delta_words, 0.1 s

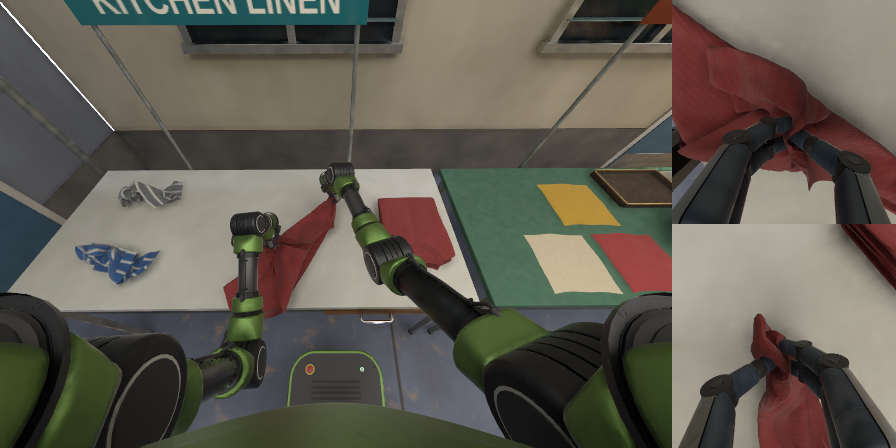R -6 738 651, 14 98 16, 74 1 -67, 0, tips 0 -12 143, 12 3 146, -12 3 145. L -235 744 429, -4 100 1, 27 0 96, 0, tips 0 14 143, 12 1 145, -12 2 144. Base. Head 0 55. Camera 1632, 0 82 57, 100 0 0

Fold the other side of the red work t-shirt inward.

R right 5 up 27 near 16 tipaway 1 cw 1 tipleft 1t500527484i500475485m500480488 L left 17 up 29 away 17 tipaway 2 cw 3 tipleft 1 open 1t500473486i500522486m500520488 B500500500 E500499
